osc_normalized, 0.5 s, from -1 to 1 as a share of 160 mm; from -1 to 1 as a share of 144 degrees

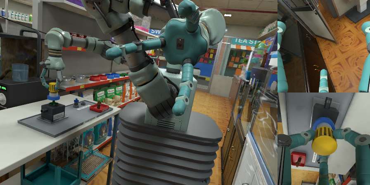R 596 -8 186, 0 0 -100, 86 -50 0, 38, tips 0 -26 145, 24 14 145, -25 14 146. L 68 552 418, 37 87 -34, 92 -39 0, 142, tips 0 82 147, 71 -41 147, -71 -41 147. Base. Camera 49 831 433, 13 -96 -23, -98 -17 14

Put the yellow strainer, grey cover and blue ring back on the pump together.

[-0.041, -0.019, -0.146, 0.016, -0.045, 0.000, 0.67, 0.000, 0.000, 0.000, 0.000, 0.000, 0.000, 0.000, 0.000, 0.000, 0.001, -0.002, 0.001, 0.000, 0.000, 0.000, -1.00, 0.000, 0.000, 0.000, 0.000, 0.000, 0.000, 0.000, 0.000, 0.000, 0.000, 0.000, 0.000]
